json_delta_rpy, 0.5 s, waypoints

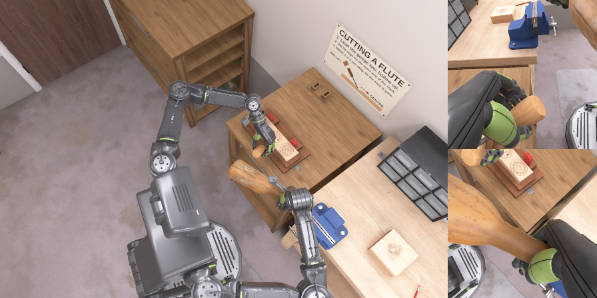R 400 -24 1064, -43 -8 -90, 76 49 -41, 0, tips 13 52 118, 20 40 121, 5 35 118, -11 44 118, -28 47 109. L 437 233 1001, -37 -23 -90, -59 80 4, 32, tips 7 -21 124, 22 -68 125, 4 -69 125, -12 -67 122, -28 -66 109. Base. Camera 107 -254 2278, 14 39 -91, 93 -37 -2

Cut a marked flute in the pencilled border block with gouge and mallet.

{"right": {"position": {"x": 64.2, "y": -20.0, "z": 9.3}, "rotation": {"roll": -0.4, "pitch": -0.7, "yaw": 11.8}, "thumb": {"thumb_x": 3.9, "thumb_y": 25.5, "thumb_z": -15.0}, "index": {"index_x": -3.0, "index_y": -20.1, "index_z": -13.0}, "middle": {"middle_x": -0.6, "middle_y": -0.3, "middle_z": 0.3}, "ring": {"ring_x": -0.4, "ring_y": -0.5, "ring_z": 0.3}, "little": {"little_x": 0.4, "little_y": -0.4, "little_z": -0.1}}, "left": {"position": {"x": 15.8, "y": -24.3, "z": -0.8}, "rotation": {"roll": -0.3, "pitch": 0.7, "yaw": 10.2}, "grip": 0.17, "thumb": {"thumb_x": 9.9, "thumb_y": -43.0, "thumb_z": -16.4}, "index": {"index_x": -1.3, "index_y": 21.1, "index_z": -7.2}, "middle": {"middle_x": 0.2, "middle_y": 12.8, "middle_z": -5.2}, "ring": {"ring_x": 0.7, "ring_y": 6.6, "ring_z": -2.0}, "little": {"little_x": 0.1, "little_y": 0.1, "little_z": 0.0}}, "base": {"forward": 0.1, "left": 0.1, "turn_left": 0.0}}
